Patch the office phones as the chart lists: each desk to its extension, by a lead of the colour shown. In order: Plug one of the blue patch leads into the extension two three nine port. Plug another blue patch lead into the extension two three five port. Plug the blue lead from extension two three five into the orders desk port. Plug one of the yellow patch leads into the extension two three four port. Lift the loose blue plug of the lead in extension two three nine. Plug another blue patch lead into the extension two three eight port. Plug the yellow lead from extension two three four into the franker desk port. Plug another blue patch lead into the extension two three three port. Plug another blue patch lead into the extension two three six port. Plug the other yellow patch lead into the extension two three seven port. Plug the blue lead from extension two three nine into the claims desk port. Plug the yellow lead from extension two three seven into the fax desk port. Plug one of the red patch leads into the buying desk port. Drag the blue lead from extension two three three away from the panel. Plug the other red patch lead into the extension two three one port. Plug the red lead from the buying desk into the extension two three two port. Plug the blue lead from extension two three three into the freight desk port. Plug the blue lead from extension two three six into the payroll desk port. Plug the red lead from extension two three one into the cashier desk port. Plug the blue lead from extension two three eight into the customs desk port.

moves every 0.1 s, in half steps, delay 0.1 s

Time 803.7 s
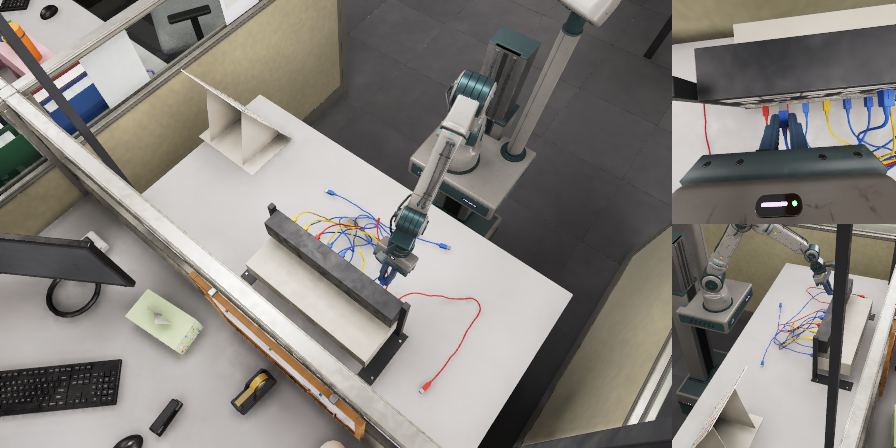C562 R521812371473591468424500565013e577720459

R494500491
R492500490
R490498489
R489498488
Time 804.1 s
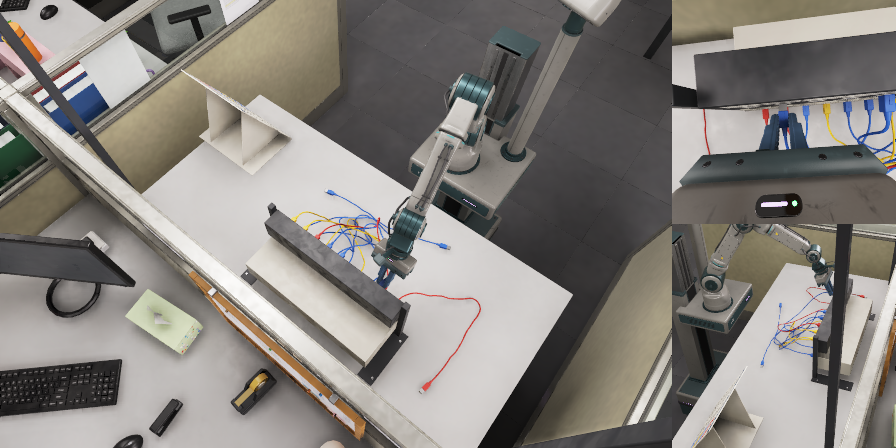C562 R520812370473591469424500565013e576721457

R490500486
R488500485
R486500484
R486502484
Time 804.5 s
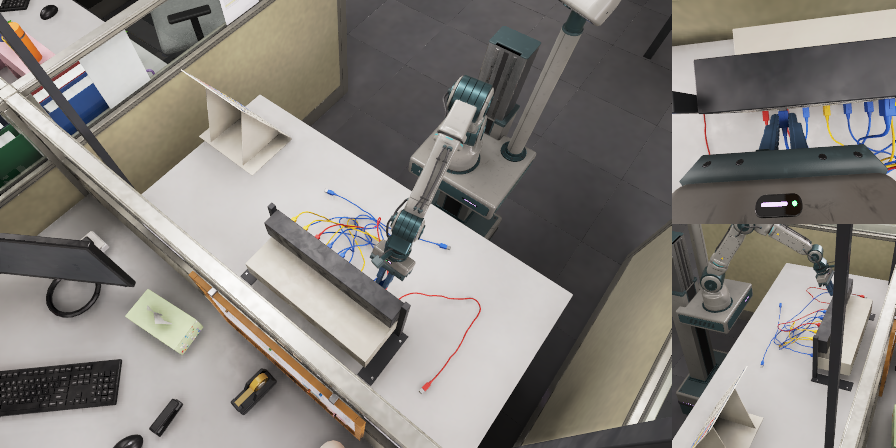C562 R519812369473591469424500565013e575722456

R494500491
R498500496
R502498501
R502498504
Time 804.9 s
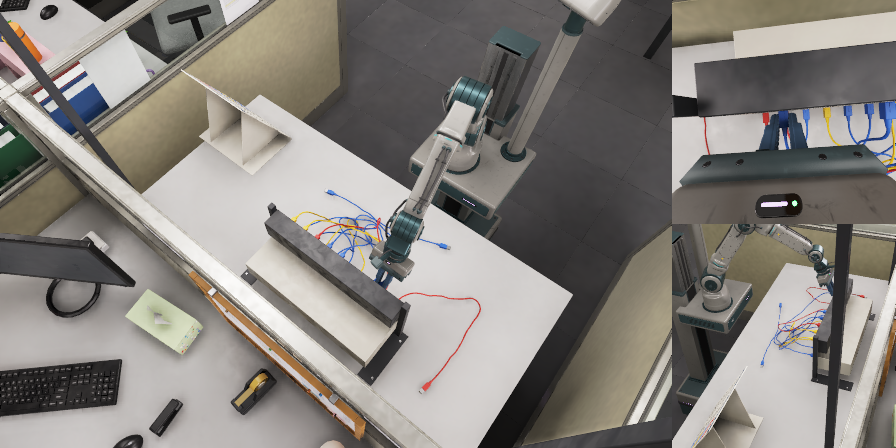C562 R519812368473591469424500564013e575722456

hold
hold
R501498503500500500515
hold
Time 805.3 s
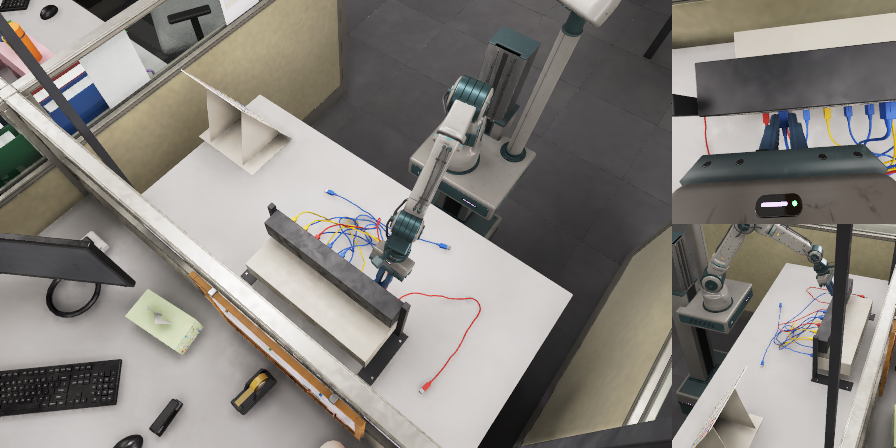C562 R519812368473591468424500564013e576721456

hold
R502500501
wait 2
R501498503
R512486515
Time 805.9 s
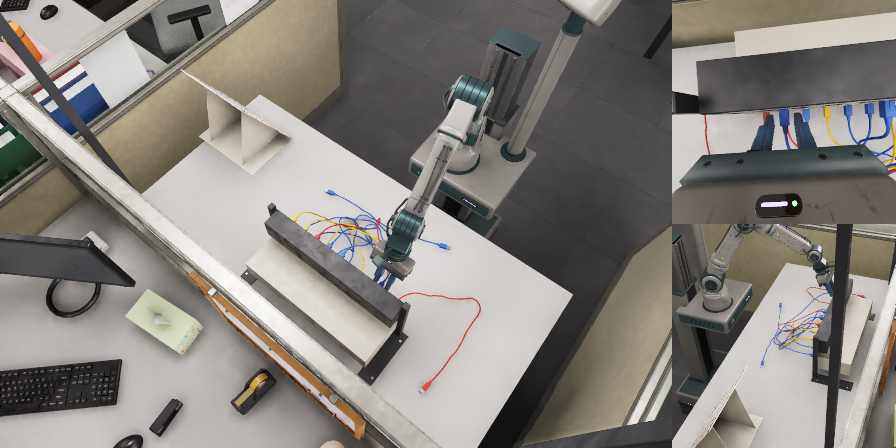C562 R519812368473591468423500564028e576721456

R524472530500498500500
R540466545500490500500
R549472550500482500500
R547490545499474502500
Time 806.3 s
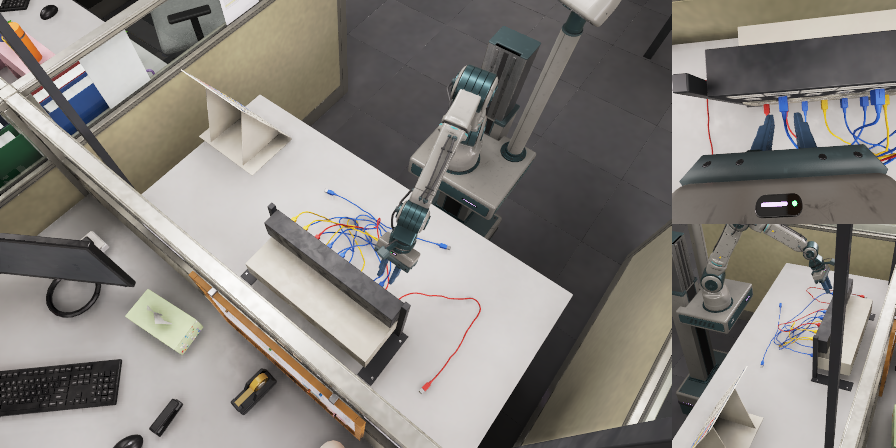C562 R522808372473591467423500564028e579717463

R542508539499466502500
R539522532499462502500
R536526530497462501500
R537526528497462501500
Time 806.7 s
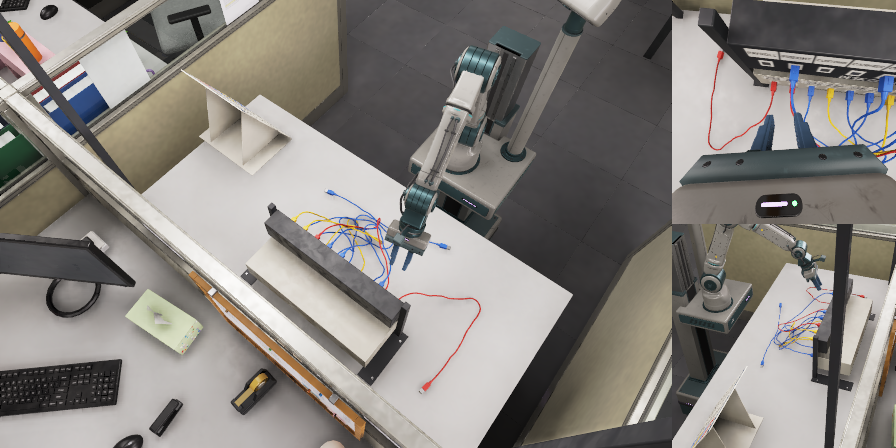C562 R533808382481590461410499543028e581713473

R535526527497460501500
R537528528497460501500
R536526530497460501500
R537526531498460499500
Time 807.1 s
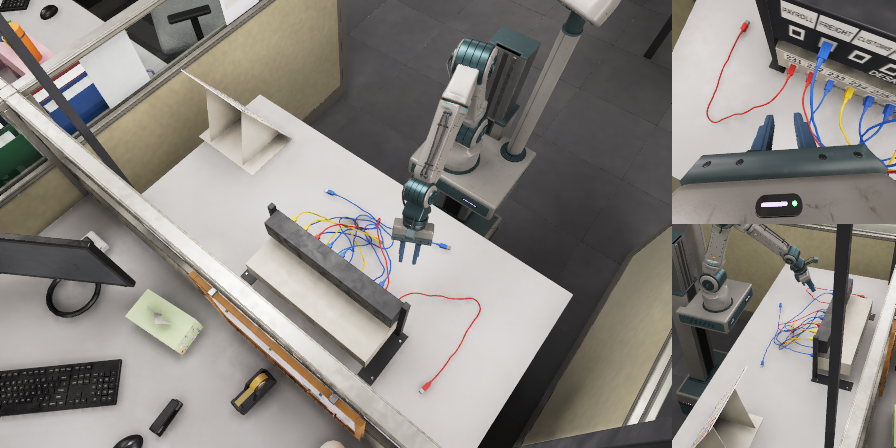C562 R540814388492589455401499517028e579712479

R536526530498460499500
R536528530497460501500
R537528531497460501500
R539526532498460499500
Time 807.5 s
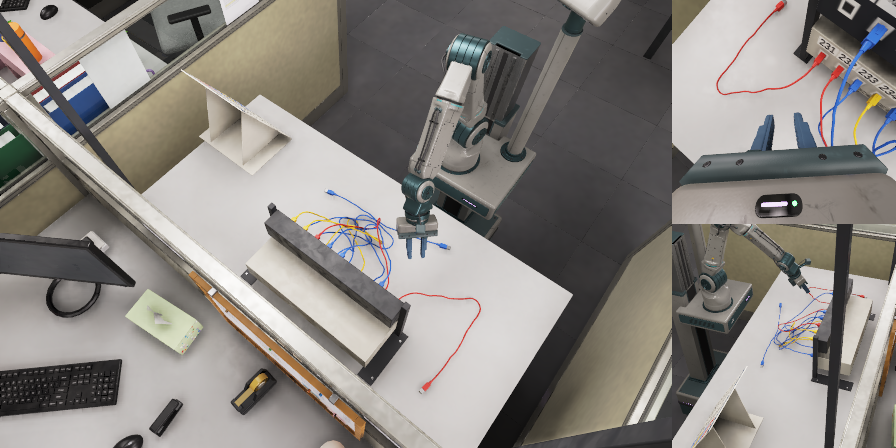C562 R547819393503589454400500493028e576711482

R537526531497460498500
R537526531497460498500
R536528533498460499500
R536526533498460499500
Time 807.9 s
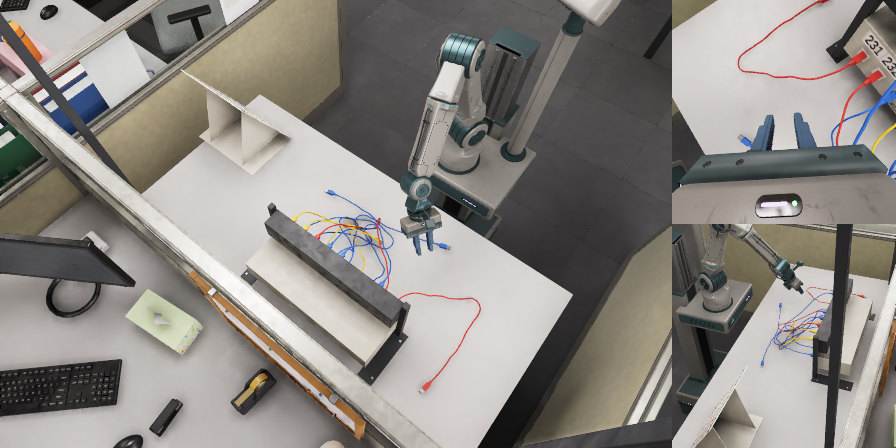C562 R556825401519587455408500462028e572712484

R536528533498460499500
R536526533497462498500
R538528534498462499500
R537526535499460497500
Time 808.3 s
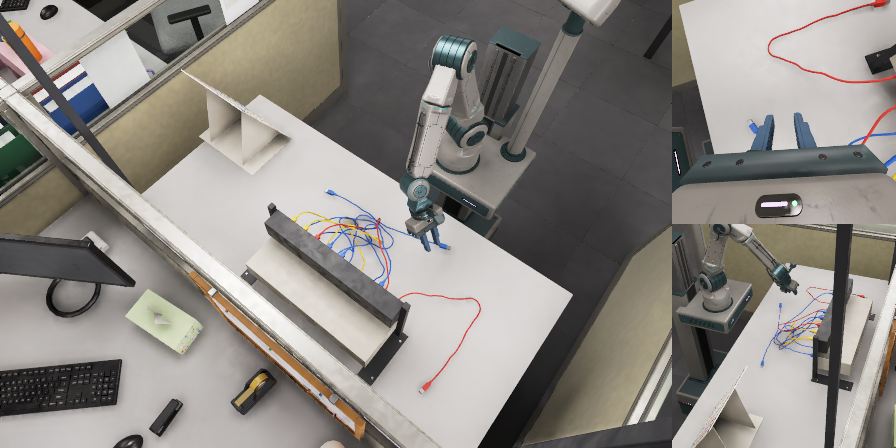C562 R563831407531587461422500437028e567713484

R535526534499460497500
R535528534499462497500
R535530534498462499500
R534540532498462499500e467520477
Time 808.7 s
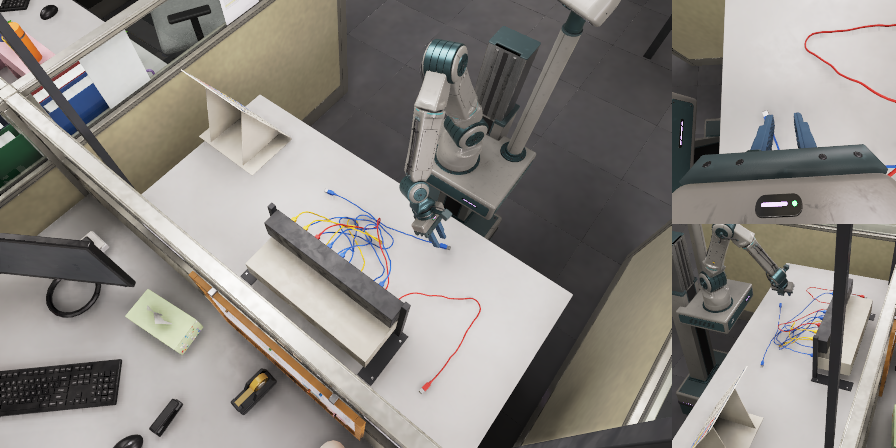C562 R571836414542586470442500418028e562716483

R529550528499466497500e457528470
R519554519499478497500e453532470
R508548510500490500500
R504528505
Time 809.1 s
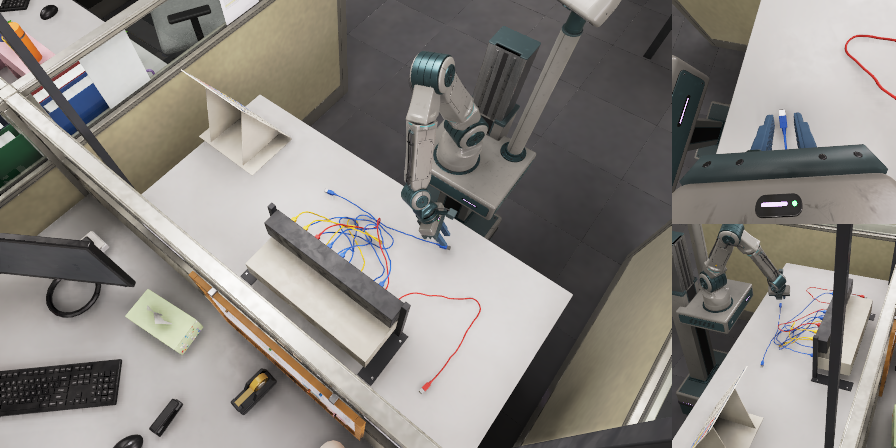C562 R577846420549585480463500407028e553721478

R502510501500500500500
hold
hold
hold
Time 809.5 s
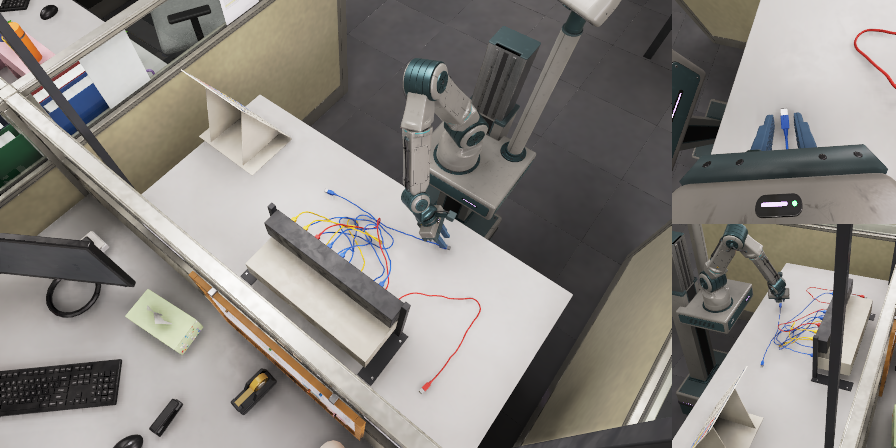C562 R577850420550585481464500407028e550723476

hold
R497512501
R497524501
R497530501
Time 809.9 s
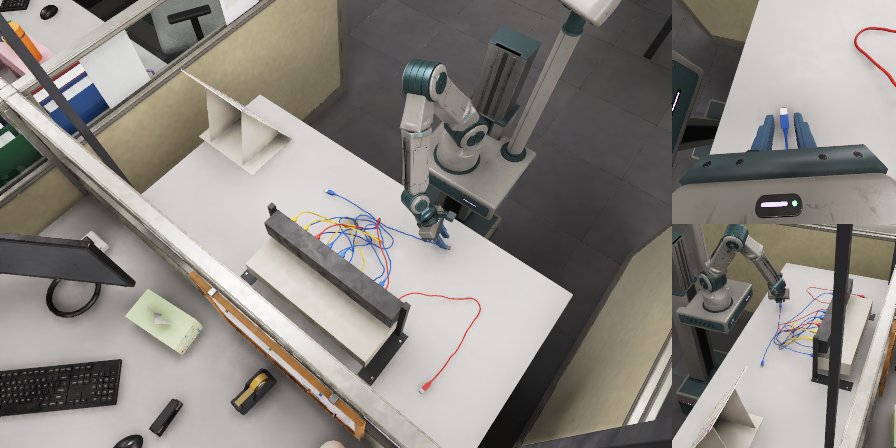C562 R577851420549585481464500407028e549724475

R498530499
R500528500
R499526502500498500500
R499516502
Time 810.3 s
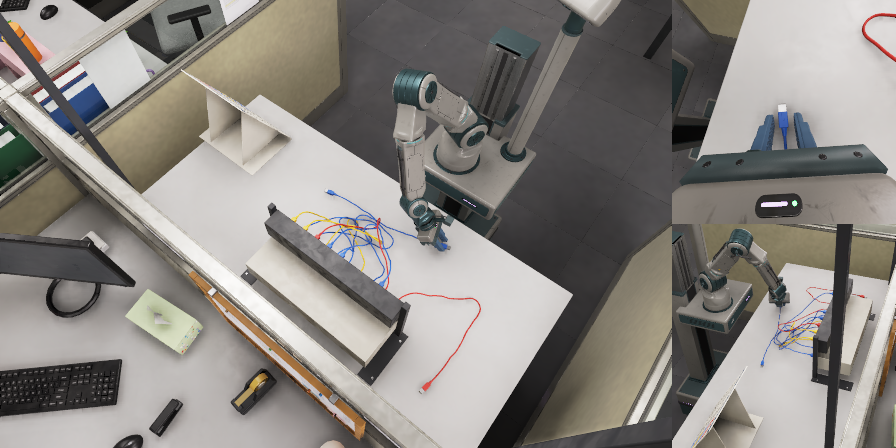C562 R577857420550585481464500407028e544728472

hold
hold
R500500500502500501472
hold
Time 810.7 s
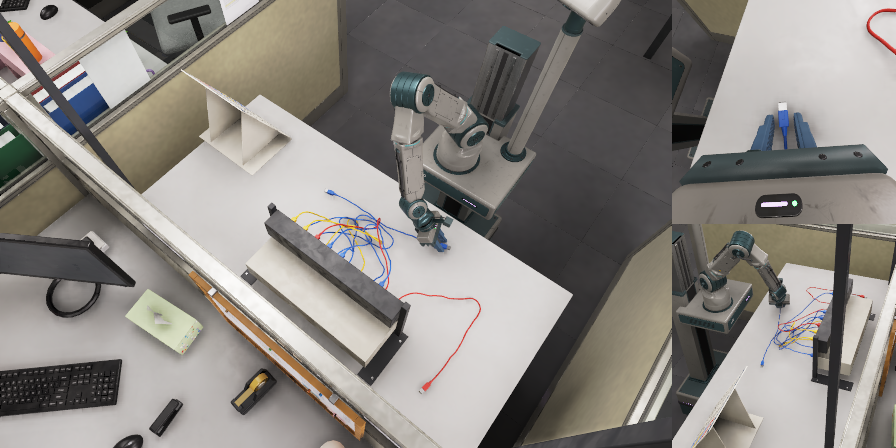C562 R576859421550585481464500407028e542730471

hold
R500500500
R500496500
R500476500
R498452499500502500500
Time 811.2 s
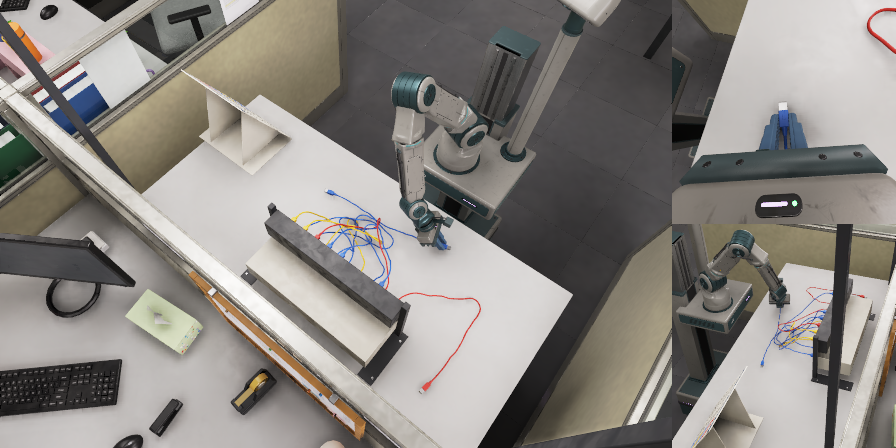C562 R576858421549585482464501407013e543730471

R495426492500508500500
R493416486500516500500
R486426477498526499500
R482446469498534499500
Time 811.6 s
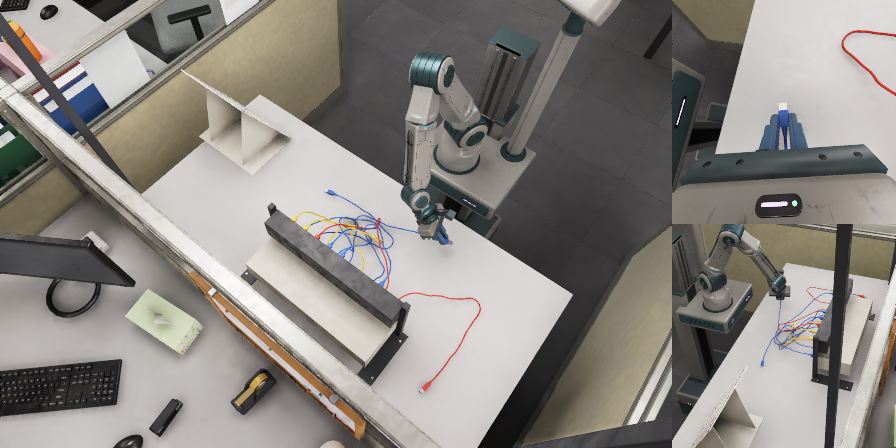C562 R575843419547585478457500410013e554720478

R478462467500538500500
R478470467500540500500
R478474467500540500500
R477476466500540500500
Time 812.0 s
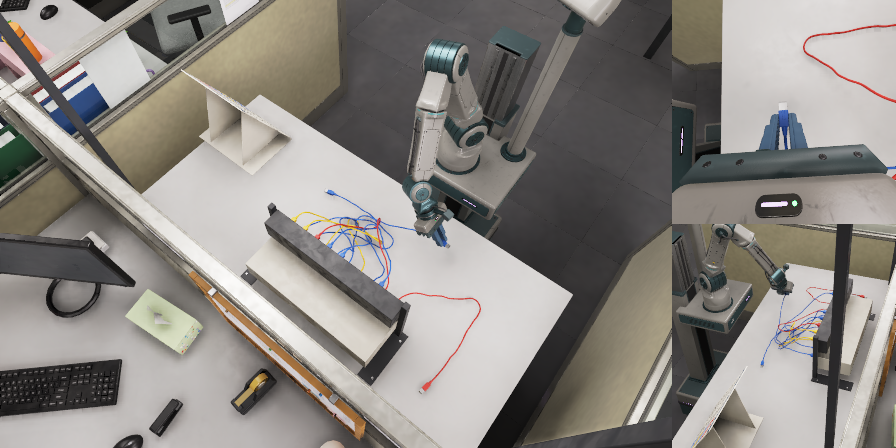C562 R571835412540585465434500425013e563715483

R476478468500538500500
R476478468500538500500
R476478468500540500500
R476476468500540500500
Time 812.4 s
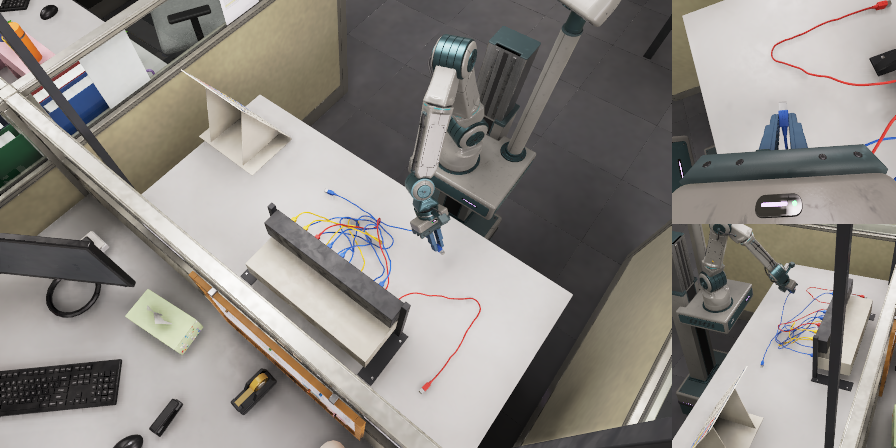C562 R566830405529585456416500446013e568713484

R477476469500538500500
R476476471500538500500
R474478469500540500500
R477478469499540502500
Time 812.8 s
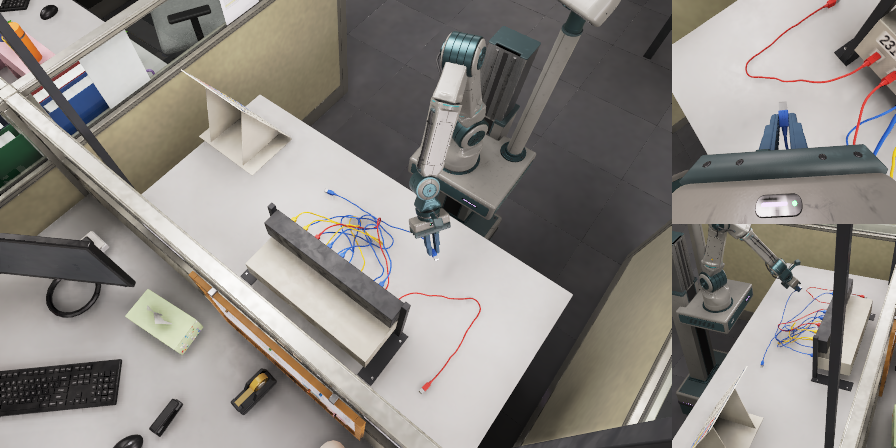C562 R561826399516585450404501471013e573711485

R474476469499540502500
R476476471500538500500
R475476472500538500500
R476478471500540500500
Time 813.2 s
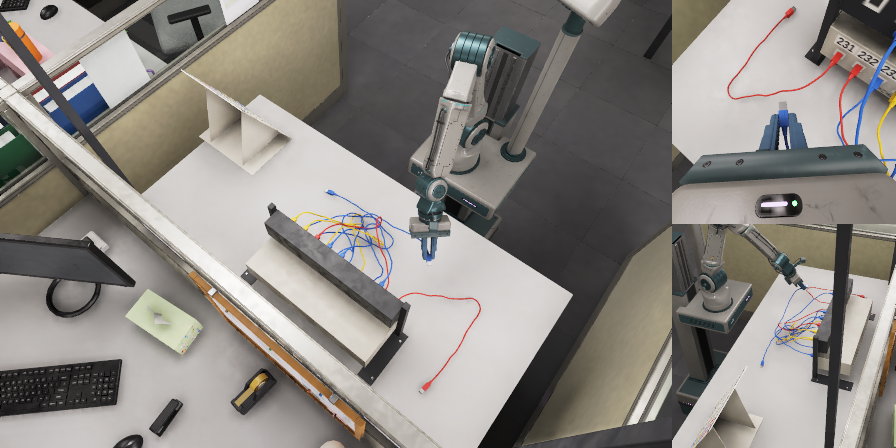C562 R556821393502585447400500495013e578711484

R476478471500540500500
R475476472500540500500
R474476474500540500500
R475478472500540500500
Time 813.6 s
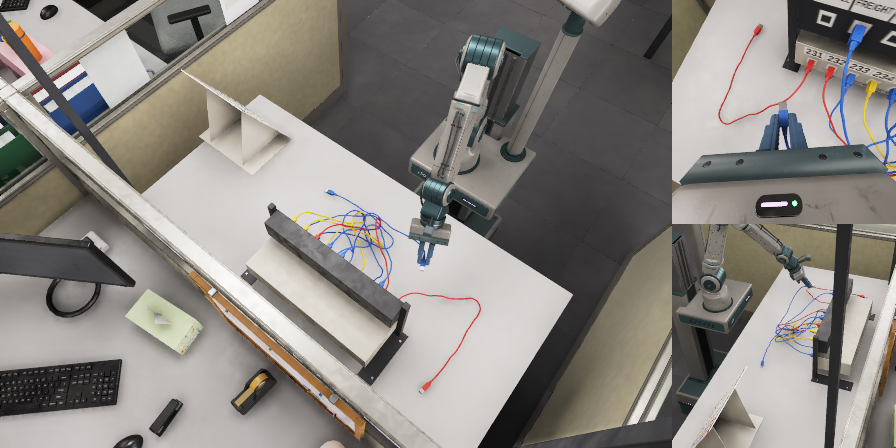C562 R551816386486585449404500526013e584710480

R475482472500540500500
R473482468500538500500
R468482465500536500500
R462486459500532500500
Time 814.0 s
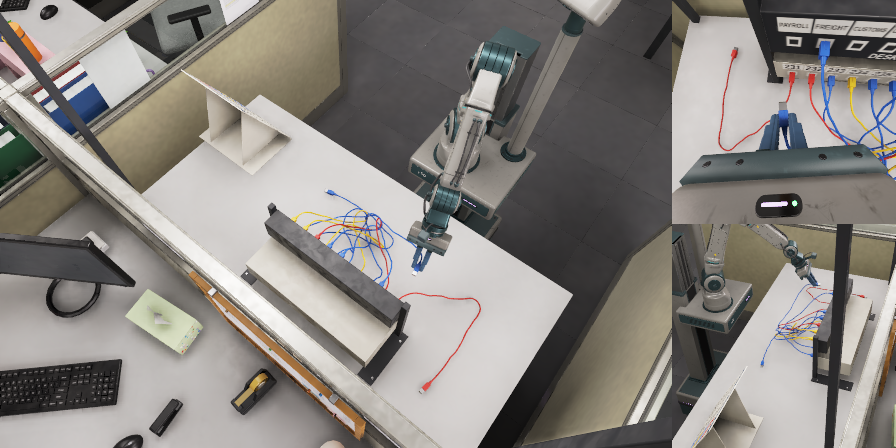C562 R545812380473585455414500551013e590711474

R457496451500526500500
R455504448500516500500
R459508453498508499500e492524445
R467508462e490520460
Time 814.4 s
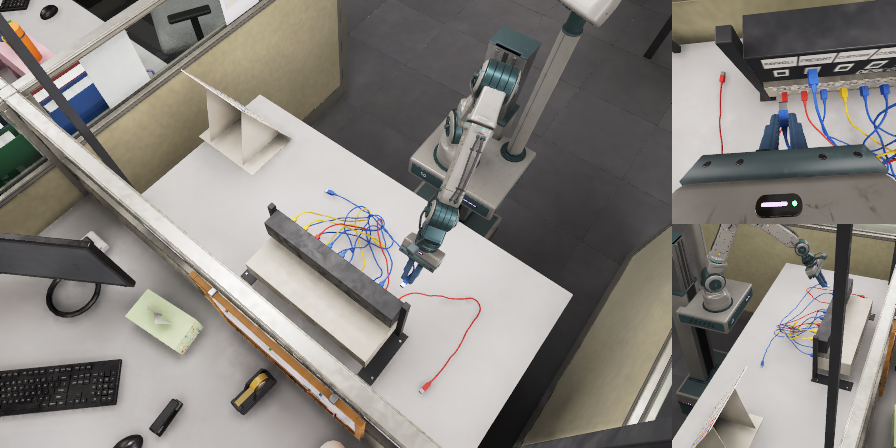C562 R537811370466585460423499564013e591716463

R482504479e492512479
Re495506492
hold
R502500501
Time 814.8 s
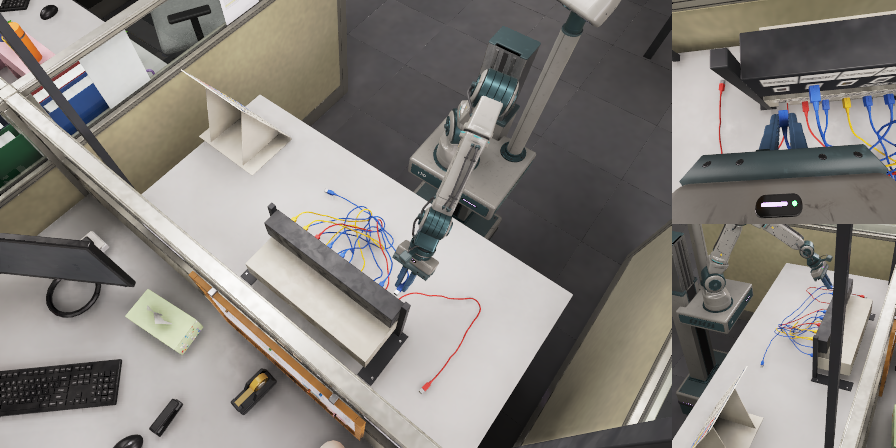C562 R533812367466585459423500564013e590718458

R498500499
R494500494502500501500
R490498489
R488498485
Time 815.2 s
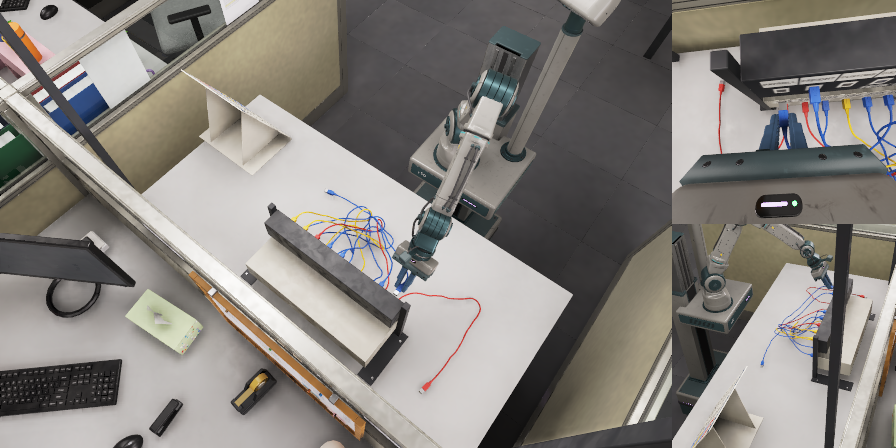C562 R533812366466585460423500564013e590719457

R488498485499500502500
R490500489
R492500490
R494498491
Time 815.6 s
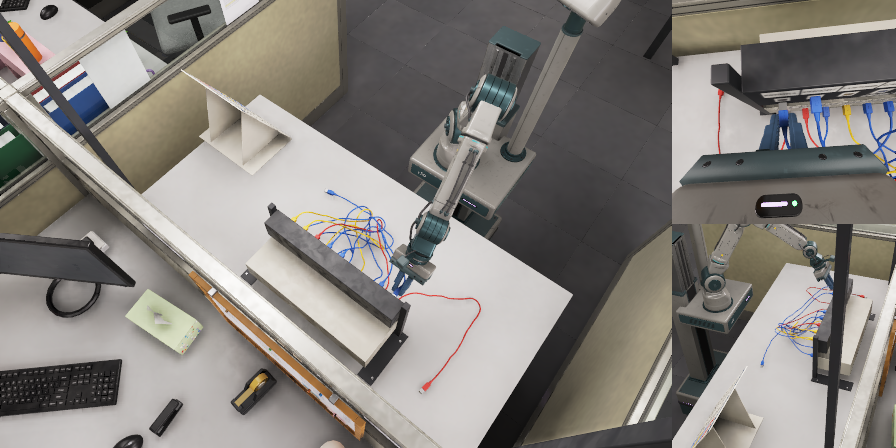C562 R530812363465585460423499564013e589720455

R493500493
R494500491
R490498489
R490500486
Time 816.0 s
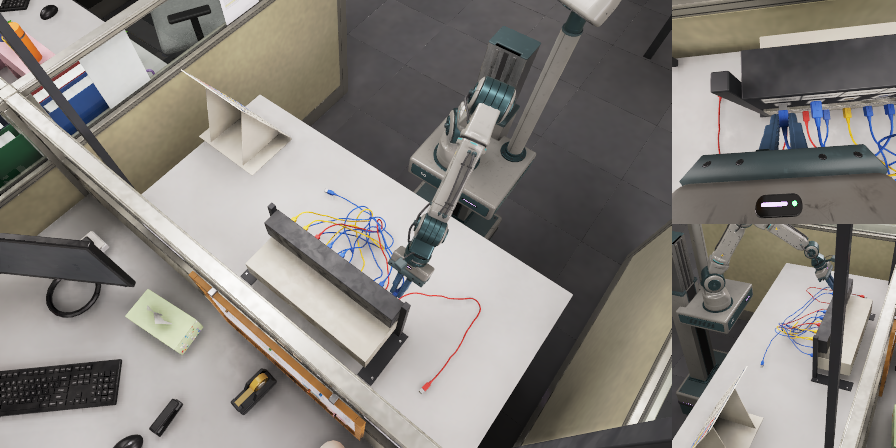C562 R529812362465585460423499564013e588721454

R488500485
R488500485
R485502483
R488502485
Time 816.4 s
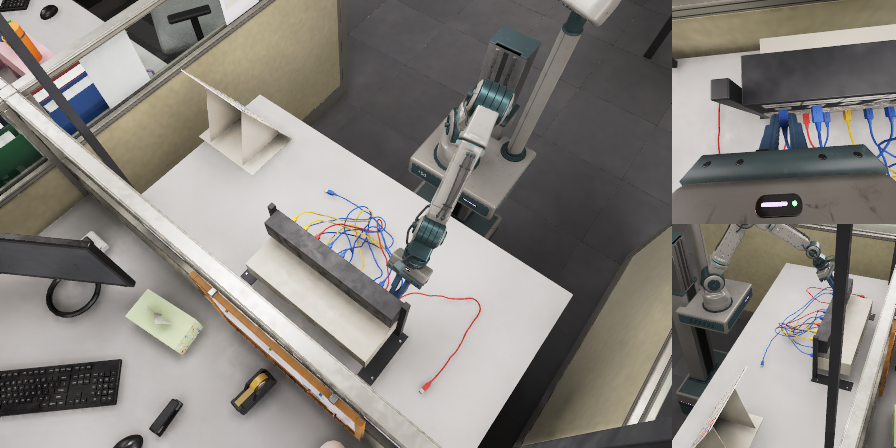C562 R528812361466585461423499564013e587722452

hold
R496500495
R500500500
R502500501
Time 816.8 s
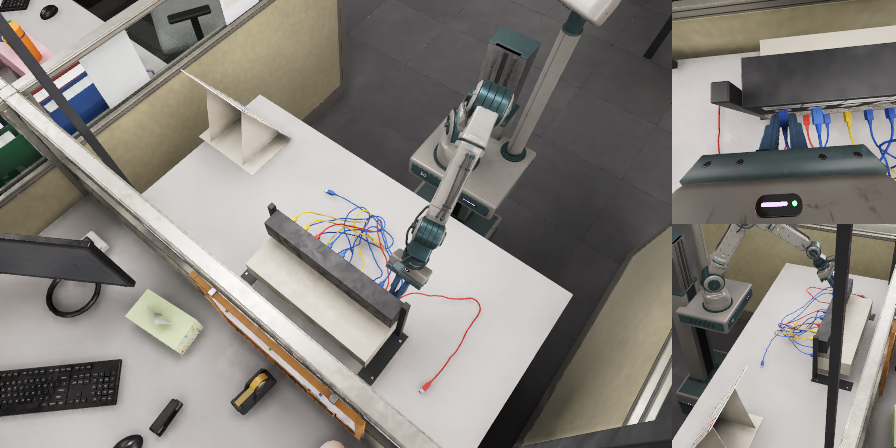C562 R528812360465585460423499564013e587722452

hold
hold
hold
hold
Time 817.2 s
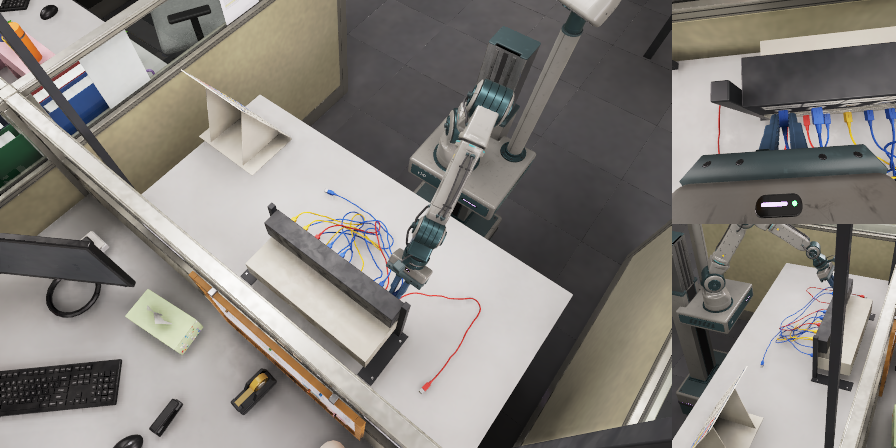C562 R528812360465584459423499564013e587722452

hold
hold
R501498503
R501498503500500500515
hold
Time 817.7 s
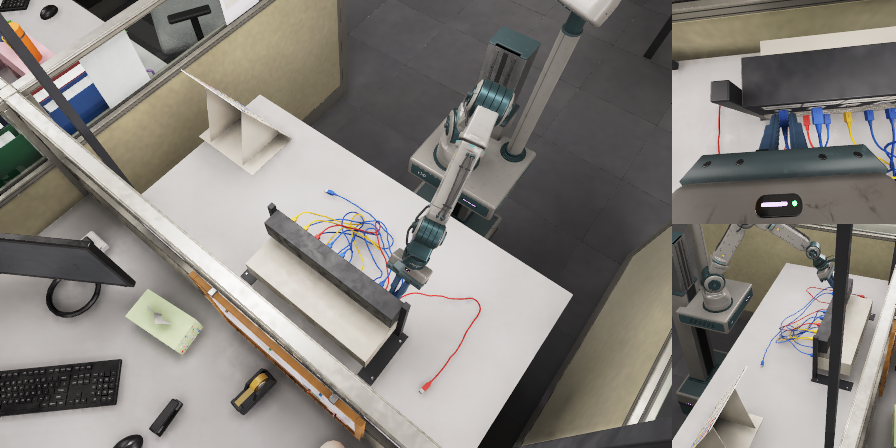C562 R528812360465584459423499564013e587722453

hold
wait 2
R500500500
R506496506
R515484517
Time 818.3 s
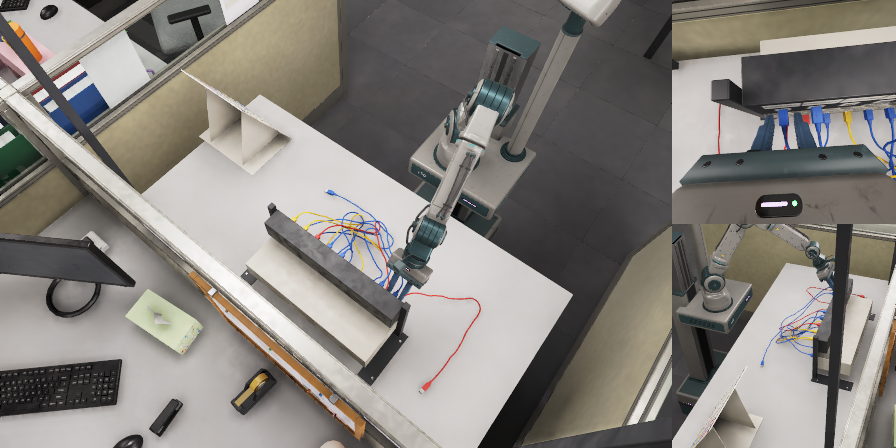C562 R528812361465584459423499564028e588722453

R527470532
R537460543
R538452548
R539446546
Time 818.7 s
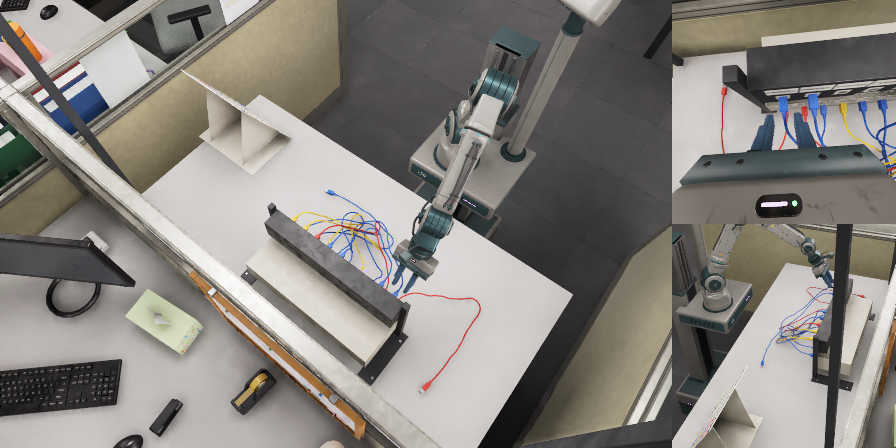C562 R533807366465584459423499564028e591717460

R534446543
R527456532
R516470520
R506486509
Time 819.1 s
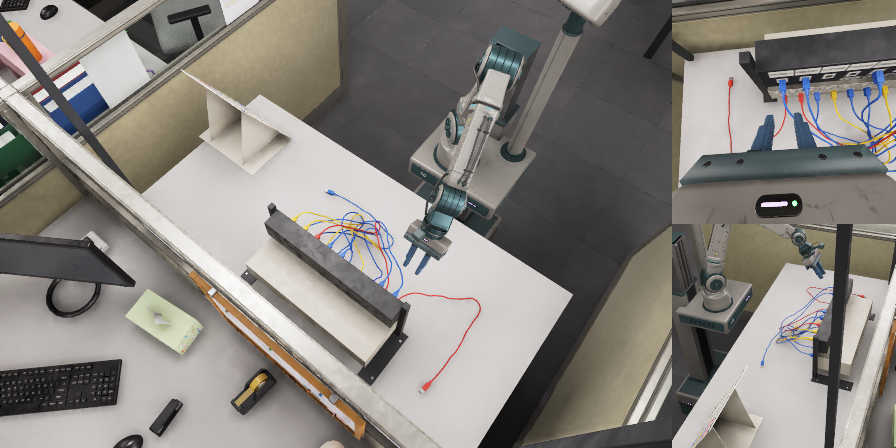C562 R540797374465584459423499564028e594712473

hold
hold
hold
R501500498
R503502492502500501500
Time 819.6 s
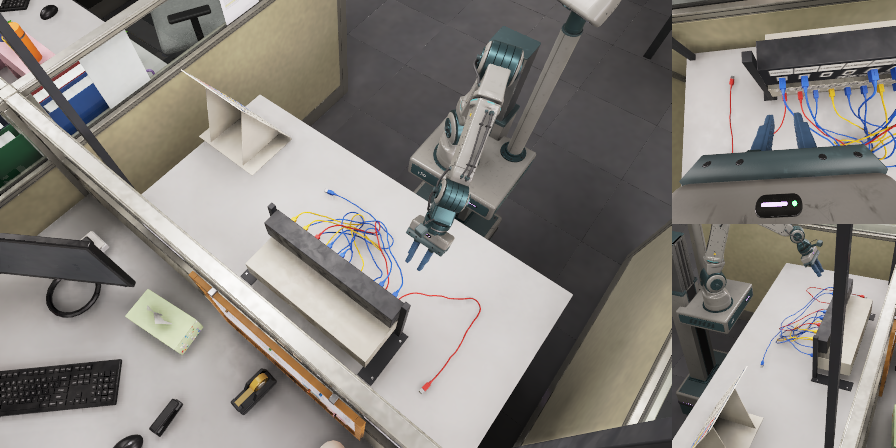C562 R541794376465584459423499564028e594711475

R507506481503498502500
R512510467506494506500e501510469
R517516454506492509500e498514458
R522522440508492510500e497522446
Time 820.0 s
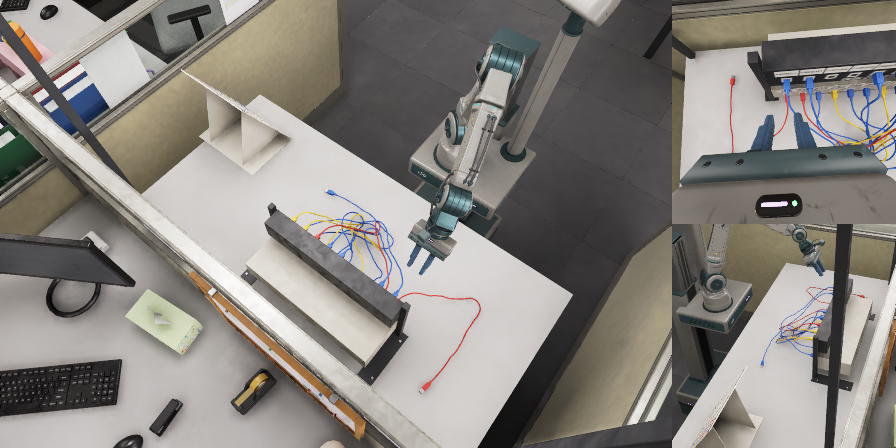C562 R542795373464585460423497564028e595712471

R530530427510490511500e496530431
R537538417510490511500e495538423
R541548410508490510500e492546416
R541556405508490510500e487554413
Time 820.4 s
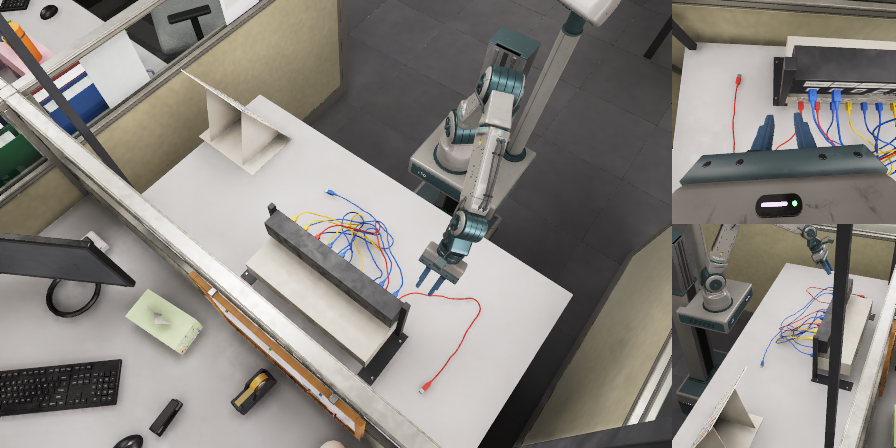C562 R547800360461584463419487558028e594718458

R545564403507490507500e481562412
R545570403504492505500e475570413
R541574405e472578418
R537574409497498498500e466584424
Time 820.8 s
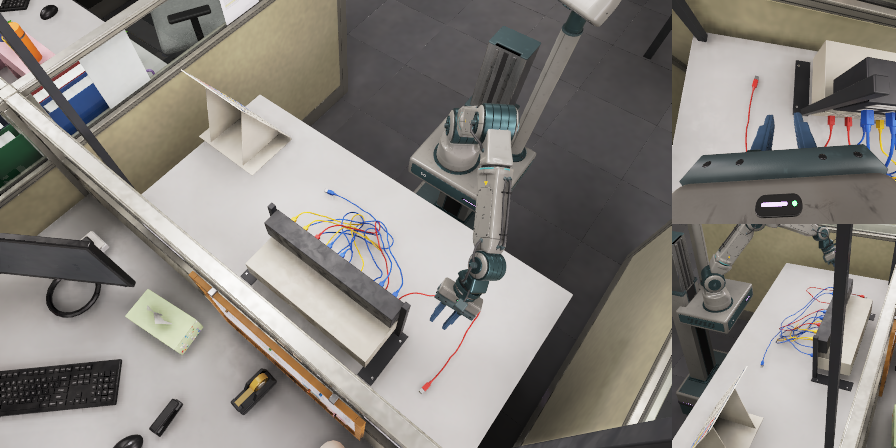C562 R557814338458584466416479551028e590731439

R529572417493502496500e463588431
R517568425492506495500e461590439
R504564434491512492500e460590448
R492560442490514489500e460588455
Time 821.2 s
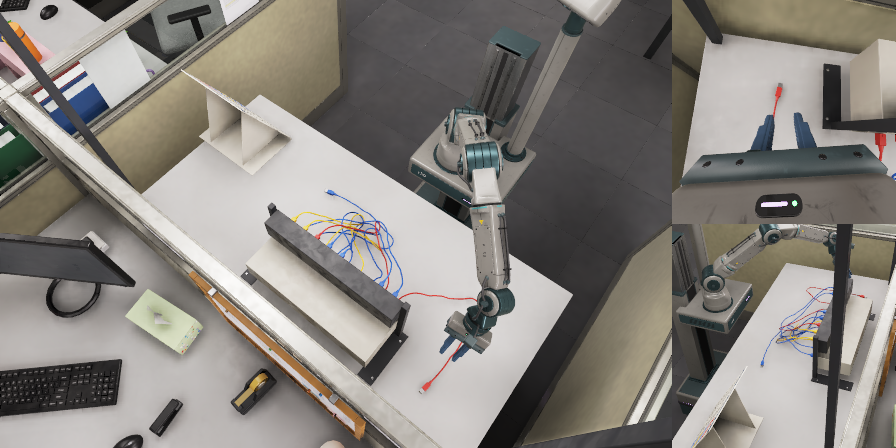C562 R564829321459584464417482553028e583749425

R480556454489518491500e460584465
R469550463489520491500e462578474
R463544472489520491500e465570480
R462540481492520490500e473560487
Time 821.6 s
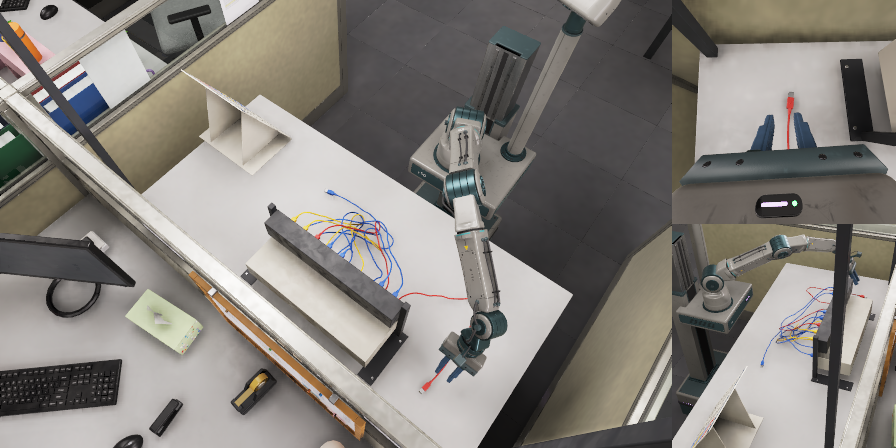C562 R560841311460584464423491564028e575767417

R465534487493518493500e478548490
R469526492494514494500e483536494
R476516497496510495500e487526494
R488508500e492512497
